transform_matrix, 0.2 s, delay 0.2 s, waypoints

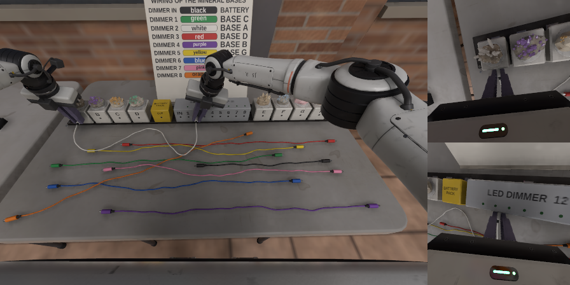R 619 67 52, 20 31 -93, 2 -95 -32, 11. L 606 529 53, 21 18 -96, 2 -98 -18, 11. Base. Head 0 53. Camera 144 0 513, 61 0 -79, 0 -100 0
right matrix: 0.979 0.023 0.201 0.619 -0.042 -0.948 0.315 0.067 0.198 -0.316 -0.928 0.052; gripper: 0.011
left matrix: 0.977 0.021 0.211 0.606 -0.017 -0.984 0.177 0.529 0.212 -0.177 -0.961 0.053; gripper: 0.011
base: 0.000 0.000 0.000
head: 0.001 0.919

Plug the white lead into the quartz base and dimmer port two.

right matrix: 0.978 0.017 0.209 0.620 -0.052 -0.946 0.319 0.068 0.203 -0.323 -0.924 0.052; gripper: 0.019
left matrix: 0.976 0.030 0.217 0.606 -0.008 -0.985 0.172 0.528 0.218 -0.169 -0.961 0.054; gripper: 0.019
head: 0.004 0.919
